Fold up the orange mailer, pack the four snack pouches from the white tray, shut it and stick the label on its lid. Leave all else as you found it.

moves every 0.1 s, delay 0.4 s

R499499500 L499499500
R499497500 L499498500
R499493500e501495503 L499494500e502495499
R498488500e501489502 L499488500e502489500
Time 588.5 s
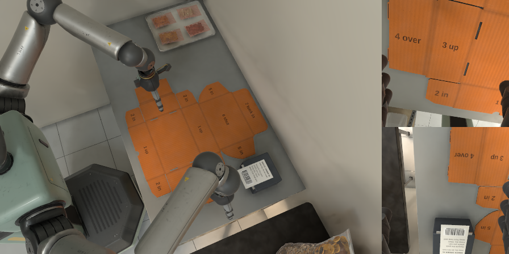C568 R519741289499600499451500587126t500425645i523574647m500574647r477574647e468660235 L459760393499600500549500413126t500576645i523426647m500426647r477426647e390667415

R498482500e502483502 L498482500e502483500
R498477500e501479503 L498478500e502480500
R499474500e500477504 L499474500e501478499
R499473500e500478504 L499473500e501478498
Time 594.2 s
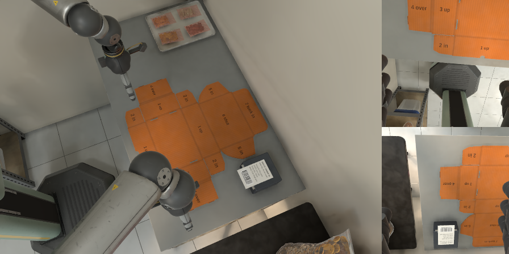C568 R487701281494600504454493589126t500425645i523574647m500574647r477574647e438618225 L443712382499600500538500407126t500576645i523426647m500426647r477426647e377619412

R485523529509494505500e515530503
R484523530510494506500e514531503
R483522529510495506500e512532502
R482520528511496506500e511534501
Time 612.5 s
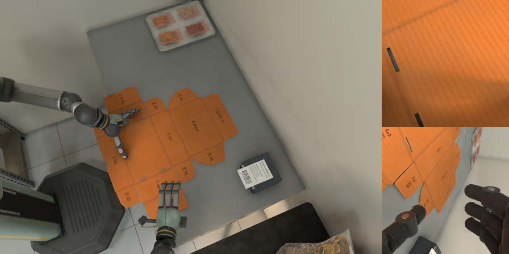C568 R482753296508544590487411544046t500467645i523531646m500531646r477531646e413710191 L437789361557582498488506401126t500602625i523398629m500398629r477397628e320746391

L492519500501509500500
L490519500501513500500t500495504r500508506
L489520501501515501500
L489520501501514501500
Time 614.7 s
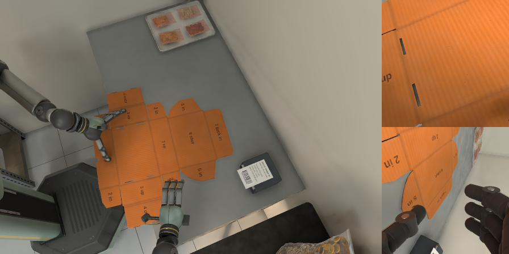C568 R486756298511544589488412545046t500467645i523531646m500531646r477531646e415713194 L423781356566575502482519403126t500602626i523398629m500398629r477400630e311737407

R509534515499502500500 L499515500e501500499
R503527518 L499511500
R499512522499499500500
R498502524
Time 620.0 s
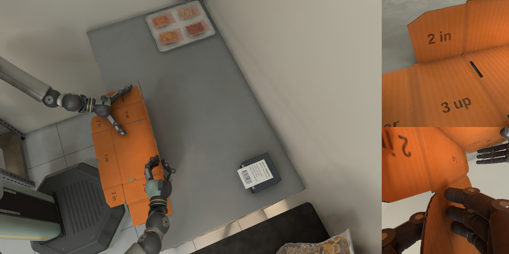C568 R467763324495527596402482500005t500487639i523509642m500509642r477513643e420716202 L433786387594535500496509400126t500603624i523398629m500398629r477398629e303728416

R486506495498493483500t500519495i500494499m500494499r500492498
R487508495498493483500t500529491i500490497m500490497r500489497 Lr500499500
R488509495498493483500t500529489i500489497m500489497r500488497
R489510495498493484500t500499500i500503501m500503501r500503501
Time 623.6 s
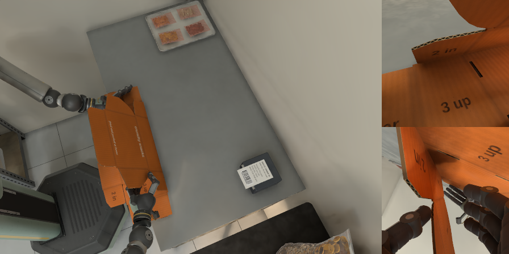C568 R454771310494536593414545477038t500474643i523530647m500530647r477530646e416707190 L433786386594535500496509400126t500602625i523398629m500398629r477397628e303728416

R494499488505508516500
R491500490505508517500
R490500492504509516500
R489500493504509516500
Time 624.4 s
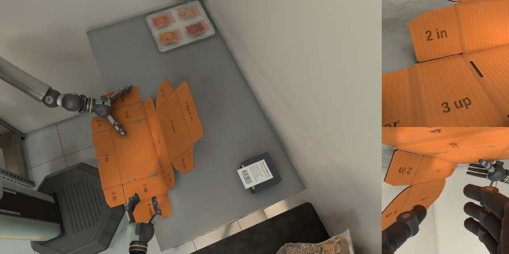C568 R455768290505523597400498506044t500468645i523530647m500530647r477530646e406699180 L433786387594535500496509400126t500603625i523398629m500398629r477398628e303728416

R487501496504509517500 Lt500496503
R487501496505508517500
R485502497505508517500
R485503499504509516500
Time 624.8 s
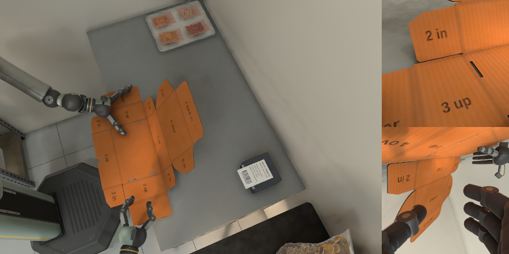C568 R451768287512520597405474517044t500468645i523530647m500530647r477530646e401698177 L433786387594535500496509400126t500603625i523398629m500398629r477398628e303728416

R484503500504509516500
R483504501504508516500
R482505503504508516500 L496500500504498502500
R480506505504509516500 L492485501504496503500e495493505
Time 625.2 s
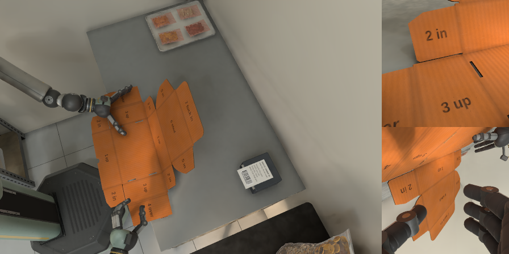C568 R445768285520518596418449526044t500468645i523530647m500530647r477530646e397696174 L433786386594535500496509400126t500602625i523398629m500398629r477398628e303728416

R477508507504509517500 L495479500503495506500
R474509509504508517500 L503485495501494511500t500501500
R471511511504508516500 L509494491499494515500t500503498r500499499
R471512513504508516500 L512498491498494516500
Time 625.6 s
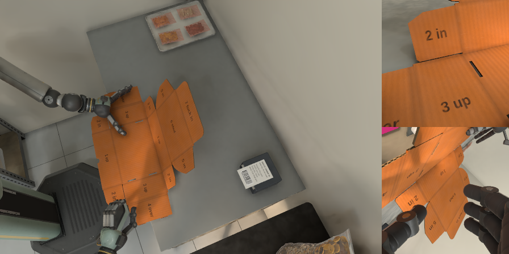C568 R438770285527518594437430532044t500468645i523530647m500530647r477530646e392697173 L432786386593537500497510401126t500601625i523398629m500398629r477398629e303728416

R471513514504509516500 L512499491498494517500
R470513515504509516500 L512500491498494517500
R469514515504508516500 L512500491499494517500
R470514515504508516500 L512501491499494517500
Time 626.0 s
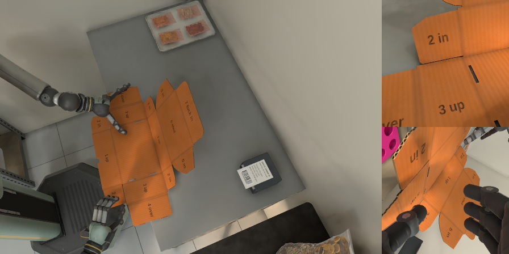C568 R428774288534521591461415534044t500468645i523530647m500530647r477530646e385701173 L433781385586551508503510401126t500601627i523398629m500398629r477399629e305727417

R471514516504508516500 L511507494498494516500
R475513518503507515500 L509517497498494515500e526524463
R483513527502505511500 L505522498499496511500e519514475
R495512538501503506500 L502519499e509504493
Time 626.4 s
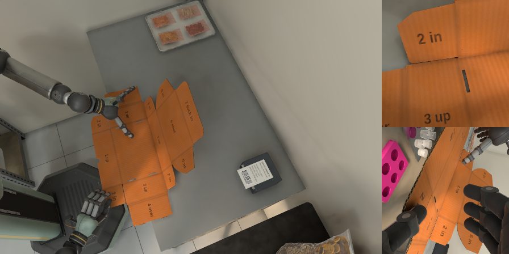C568 R416779295541525588488406533044t500468645i523530647m500530647r477530646e374709176 L438782381570570513510509401126t500602625i523398629m500398629r477399629e317733413

R506509546501501503500 L499516500e502498504
R516505548500500501500 L497520500e502495510
R517502536 L497520500e504493513
R509501516 L497520500t500498501e504494513
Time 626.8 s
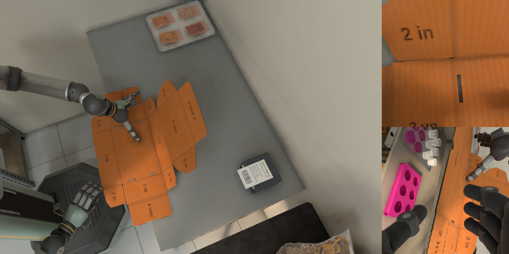C568 R406785303544530585511405528044t500469645i523530647m500530647r477530646e364718182 L442788379553583516516509402126t500602625i523398629m500398629r477399629e327742400

R503500502 Le504494513
hold
Lt500498502
Lt500498502r500501501
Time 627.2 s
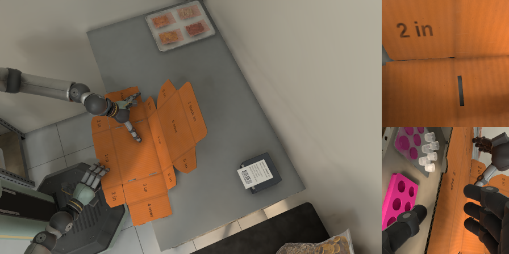C568 R410788322544530584514405527044t500469645i523530647m500530647r477530646e363731195 L443789380554583514516506401126t500604624i523398629m500398629r477397628e327743399

hold
R503501501 Lt500497502
hold
Lt500496502r500502502
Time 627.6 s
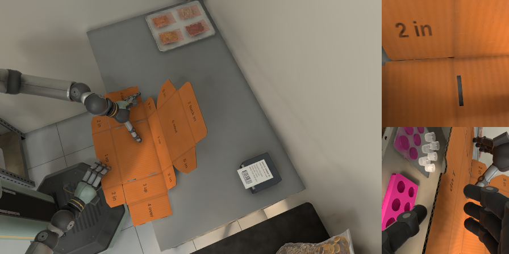C568 R410788322544531584514405528044t500469645i523530647m500530647r477530646e363732195 L443789379553584513516505401126t500604624i523398629m500398629r477397628e327743398

Lr500503502
hold
R501496502 Lt500497502r500504503
R500483502499500501500 Lr500504503
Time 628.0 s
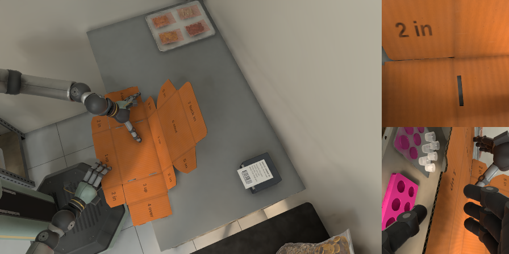C568 R411788322544531584514405528044t500469645i523530647m500530647r477530646e363732195 L443789379553584513516505401126t500603624i523398629m500398629r477396627e327743398

R501470502498501501500 Lr500505504
R508465504498501501500
R516466507498500502500 Lt500497503
R525470509498500501500t500504499 Lr500506504
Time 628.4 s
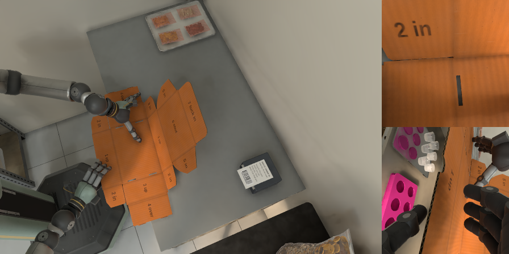C568 R411787322544531584514405528044t500469645i523530647m500530647r477530646e363732195 L443789379553584513516505401126t500603624i523398629m500398629r477396627e327744398

R533476511497500501500t500506499e525504504
R538484513496500501500t500507499e530508509 Lt500496503r500506504
R542491514496501502500t500507499e532510513
R542499514494501503500t500508499e532510516 Lt500495504
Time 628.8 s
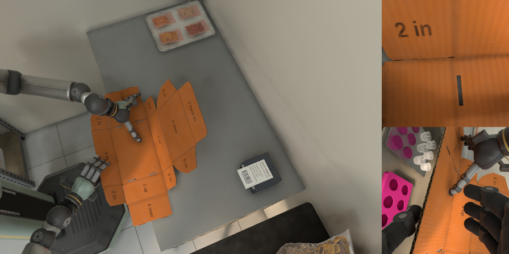C568 R414773323543535583517406531049t500463646i523530647m500530647r477530646e365729192 L443789379553584513516505401126t500603624i523398629m500398629r477396627e327744398

R541506512493500503500
R537513508492500504500t500506499 Lt500494504
R531518505492500504500
R525518503492501503500t500499501
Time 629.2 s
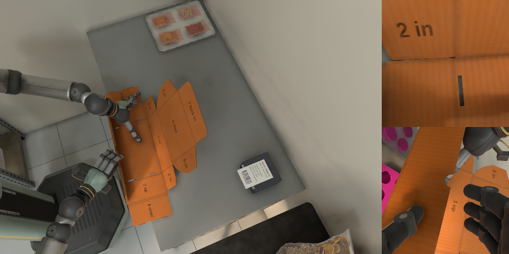C568 R428768328542542581520409537047t500466645i523530647m500530647r477530646e376732195 L443789380553584514516506402126t500604624i523398629m500398629r477397628e327743398

R520517503493501503500t500494503 Lt500494504
R519517503493501503500t500489504
R518516502494500502500t500484506
R516514502496501501500t500479507 Lr500506504
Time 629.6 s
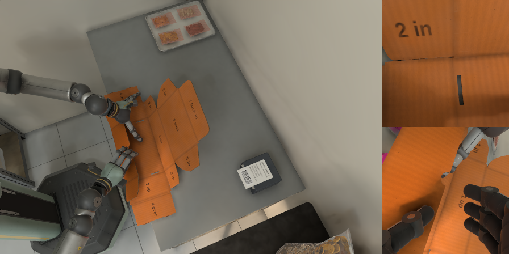C568 R439772331539553576524415547033t500479641i523530647m500530647r477530646e388734201 L443789380553584515519505402126t500603624i523398629m500398629r477397628e328743398

Rt500474508
Rt500469509
Rt500466509
Rt500462508
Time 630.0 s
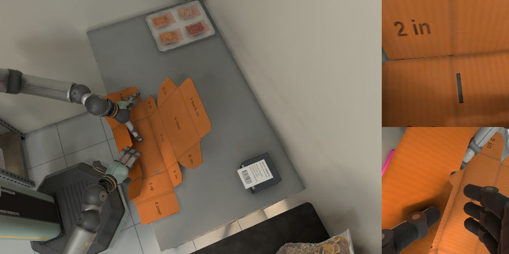C568 R441775331536560571528420554026t500486638i523530647m500530647r477530646e393735205 L443789380553583515520505402126t500603624i523398629m500398629r477397628e328743398

Rt500460507 Lt500495504
Rt500457506
R510513501500500499500i500499500m500499500r500499500 Lr500506505
R502503500506500496500t500454504i500503500m500503500r500503500
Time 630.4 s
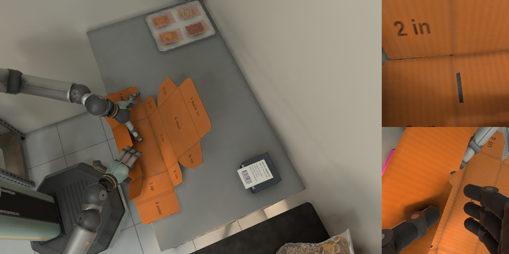C568 R441774331537561571528420554028t500484640i523530647m500530647r477530646e394735205 L443789380553583515520505402126t500603624i523398629m500398629r477397628e328743398

R491493498511501494500t500458504i500499500m500499500r500499500
R477488497511500493500t500457500i500503500m500503500r500503500 Lt500494505
R471486494510500495500t500469498i500501500m500501500r500501500 Lr500508506
R475487486510502500500t500480496i500505500m500505500r500505500
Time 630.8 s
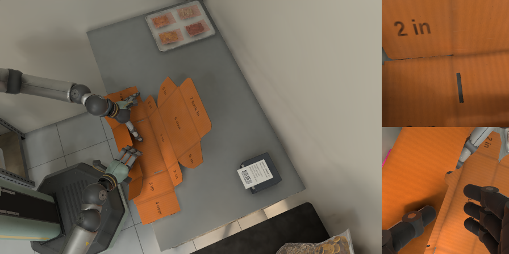C568 R441773331537559572527419552034t500478642i523530647m500530647r477530646e394735205 L443789380553583515520505402126t500603624i523398629m500398629r477397628e328743398

R484490477510504506500t500490496i500507500m500507500r500507500
R491493470510504511500t500512500i500510500m500510500r500510500 Lr500508506
R496495467510505514500t500517501i500511500m500511500r500510500 Lr500508506
R499496468510505515500t500515502i500511500m500511500r500511500
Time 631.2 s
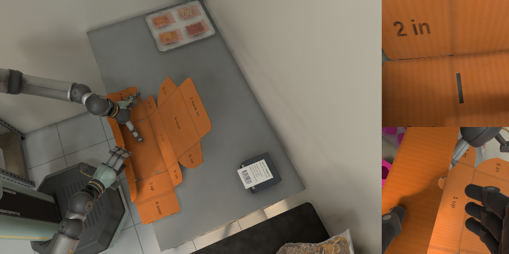C568 R432766329541544580522410538075t500439645i523531647m500532647r477532646e383733198 L443789380553584515520505402126t500603624i523398629m500398629r477396628e328743398

R501498470509505515500t500505501i500511500m500511500r500511500 Lr500509506
R505501474508504516500t500496501i500512500m500512500r500512500
R509504478508504516500t500492500i500512500m500512500r500512500
R512507480508504516500t500489500i500512500m500512500r500512500e515476489
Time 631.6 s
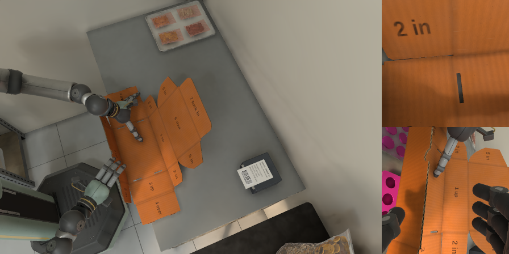C568 R428762315540539583540411523079t500445644i523542647m500542647r477541647e380721185 L443789380553584515520505402126t500603624i523398629m500398629r477397628e328743398

R513508481507504517500t500488500i500512500m500512500r500512500e515479492
R513508482507503517500t500486500i500512500m500512500r500512500 Lt500493506
R512508482507503517500t500487500i500511500m500511500r500511500
R513507482507503516500t500490499i500511498m500511498r500512498
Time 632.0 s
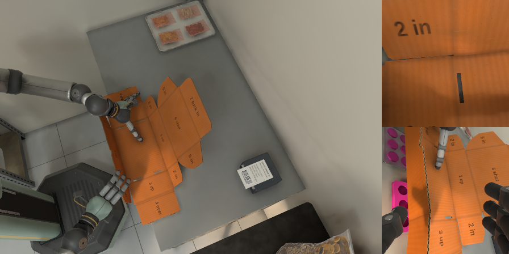C568 R430763304536538585561421509094t500443645i523555647m500555647r477555647e384707176 L443789380552584515520505402126t500603624i523398629m500398629r477397628e328743398

R513507483507504516500t500494500r500508499
R513508483507504517500t500495499 Lt500492506
R513508483506503517500t500501501i500498501m500498501r500497501
R513509486506503516500t500499499i500501500m500501500r500499500
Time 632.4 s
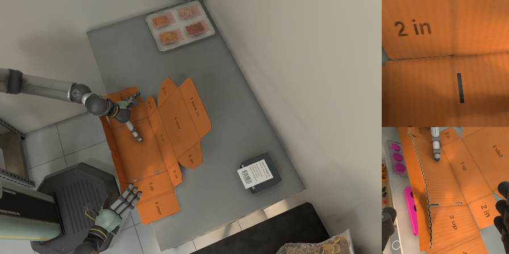C568 R435766296530537588579439499124t500429645i523570647m500570647r477570647e389699173 L443789380552584515520506402126t500603624i523398629m500398629r477398628e328743398

R513510490505502515500t500496497i500504498m500504498r500503498
R513511495504502513500t500491496i500508496m500508496r500509496
R513512499504502512500t500488494i500511494m500511494r500511494
R513514502503501512500t500487492i500512492m500512492r500512492 Lt500492507
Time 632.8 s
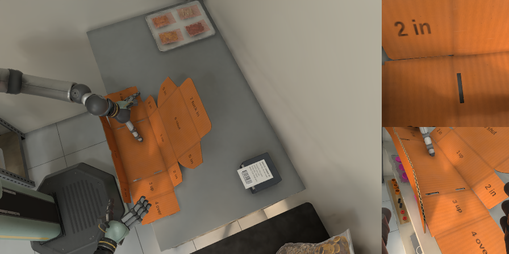C568 R441769288525536590592461490126t500425645i523574646m500574646r477574646e392695172 L443789380552584515520505402126t500603624i523398629m500398629r477398628e328743398

R514514504502500511500t500488490i500512491m500512491r500512491 Lt500491507
R514514505502500511500t500487490i500512492m500512492r500513492 Lr500508506
R512513505502500510500t500490492i500509494m500509494r500509494
R507507503
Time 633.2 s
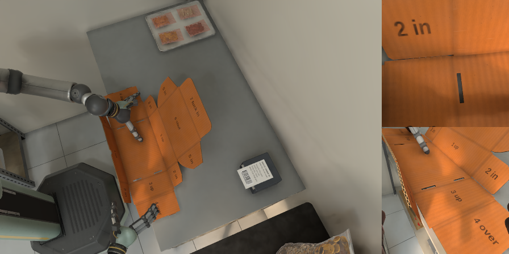C568 R446774285521534592597481485126t500417641i523582642m500582642r477582642e392699174 L443789380552584515520505402126t500603624i523398629m500398629r477398628e328743398

R502503502500500502500
R500501501
hold
Lr500509507
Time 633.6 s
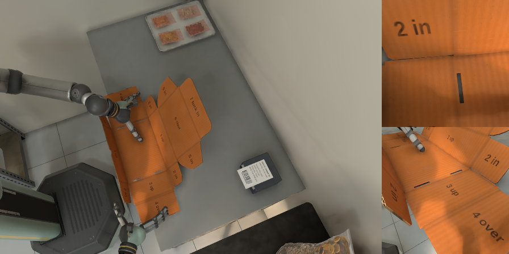C568 R451780287516534593599496485126t500405631i523595633m500595633r477595633e394707179 L443789380552584515520505402126t500603624i523398629m500398629r477397628e328743398

hold
R510502508500497501500t500499499i500502499m500502499r500502499
R525505518500492503500 Lt500490507r500510507
R533503524500490503500
R529501523500493501500
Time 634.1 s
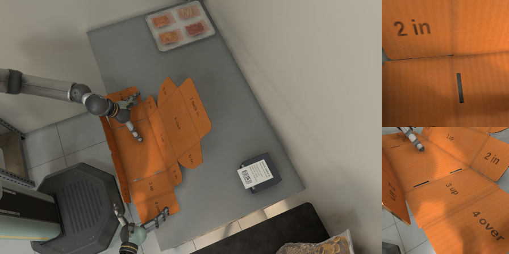C568 R451780287515534593599497485126t500403630i523595633m500595633r477595633e394708179 L443789380553584515520505402126t500603624i523398629m500398629r477397628e328743398

R523500522499495500500
R521500523499494500500
R521500523500494500500 Lr500511507
R520500523500493500500t500501501
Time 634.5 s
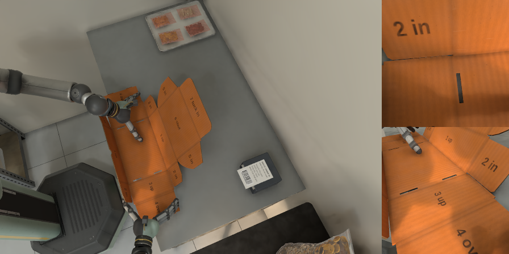C568 R461781294505534594600500495126t500402629i523597632m500597632r477597632e402714187 L443789380553584515519505402126t500603624i523398629m500398629r477397628e328743398

R513500520499492500500
R506500517499491500500t500502502 Lt500491508
R499500513499489500500
R497500512499489500500 Lt500490508r500511507
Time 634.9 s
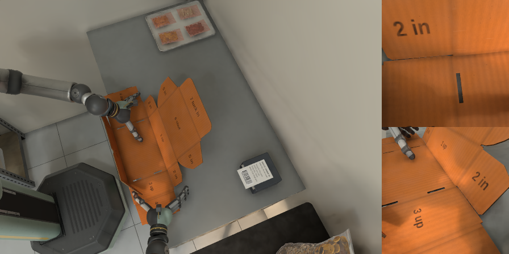C568 R469782303496534594600500504126t500401628i523597632m500597632r477598632e413718198 L443789380553584515519505402126t500603624i523398629m500398629r477397628e328743398

R497500509500492500500t500504503i500496502m500496502r500496502 Lr500510507
R496500504500495499500t500507506i500492505m500492505r500492505
R496500500t500510508i500489507m500489507r500489507
R496499499500499498500t500512509i500488508m500488508r500488508
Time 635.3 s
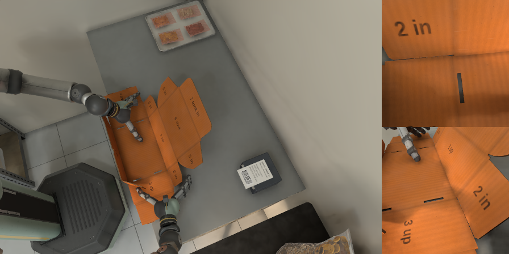C568 R471781309482534592598499519126t500401629i523597632m500597632r477598632e425718209 L443789380552584515520506402126t500604624i523398629m500398629r477398629e328743398

R496499500t500513509i500489507m500489507r500489507 Lt500489508
R496499501500499498500t500513509i500499501m500501499r500489507
R496500501t500513508i500502498r500489506
R496501500501499498500t500513506r500489504 Lt500489508
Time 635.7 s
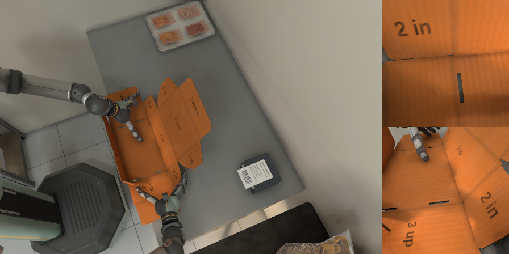C568 R469781310476534591597498526126t500407633i523589637m500590637r477590637e429716213 L443789380552584515520506402126t500603624i523398629m500398629r477398628e328743398

R496500500501498498500t500513504r500489503
R496499500r500491502 Lt500489509
R497499500500499499500t500505502i500501500r500491501
R496500500500499498500t500501501i500501500r500490500 Lt500488509
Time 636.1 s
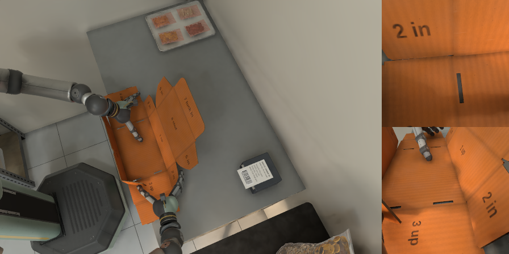C568 R468781310476535591596496527126t500418642i523587639m500587638r477577645e428716211 L443789380552584515519505402126t500603624i523398629m500398629r477397628e328743398

R496500500500499498500r500489500
R496500500500499498500t500502500r500489500
R496499501501498498500t500503500r500489500
R496499501t500503500i500499500r500501500
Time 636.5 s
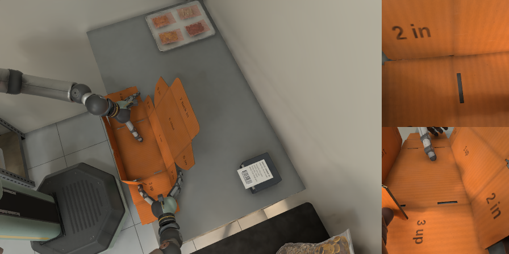C568 R466781309474534590595493530126t500428645i523589637m500589637r477565647e428716210 L443789380552584515520505402126t500603624i523398629m500398629r477397628e328743398

R496499500500499499500
R496500500500499498500
R496500500500499498500t500501500
R496499500500499498500t500505500
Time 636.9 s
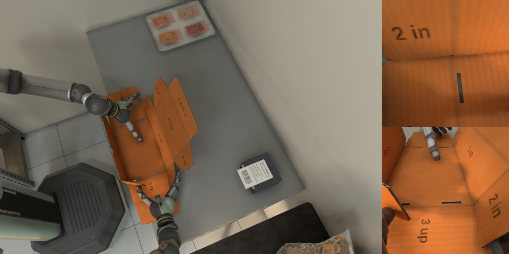C568 R464780308473534590594490532126t500429645i523590637m500589637r477555647e427715209 L443789380552584515519505402126t500603624i523398629m500398629r477397628e328743398

R496499500501498498500t500502501 Lt500487509
R496499501t500512505i500493504m500493504r500490502
R497499501500499499500t500526505i500486507m500486506r500482501 Lr500511508
R496499500500499498500t500537504i500481509m500482508r500477501
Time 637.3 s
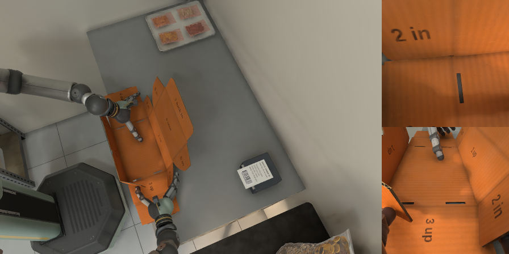C568 R463780308473535590594488533126t500430645i523590636m500589637r477560647e426715208 L443789380552584515519505402126t500603624i523398629m500398629r477397628e328743398

R496500500500499498500t500531502i500486506r500483500
R496500500500498498500t500521498i500486506m500487506r500486499 Lt500487509
R497499501t500512495i500488506m500489506r500490498
Rt500502495i500491505m500492504r500493498
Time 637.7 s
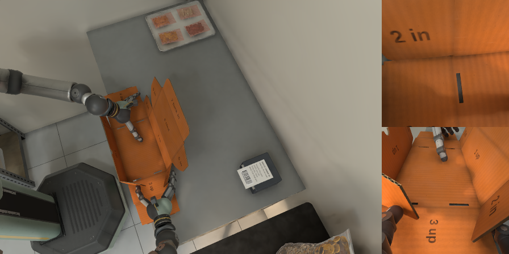C568 R461780307471534589593486535120t500444649i523583640m500581641r477552648e426715207 L443789380553584515519505402126t500603624i523398629m500398629r477397628e328743398

Rt500496497m500496503r500498499 Lr500512509
R499501502t500491498m500499501 Lt500488510
R499501502500500500500t500489499i500497501m500501500 Lr500513509
Rt500489499i500499500m500502498r500502501
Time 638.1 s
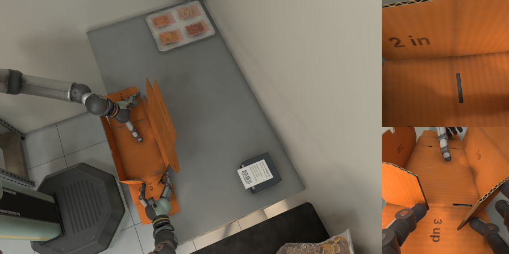C568 R460780307471535589592483537080t500469648i523570647m500566648r477535646e426714206 L443789380553584515519505402126t500602625i523398629m500398629r477397628e328743398

Rt500493499i500498499m500501498r500501500
Lt500487510
Ri500497500m500500499r500499500
hold
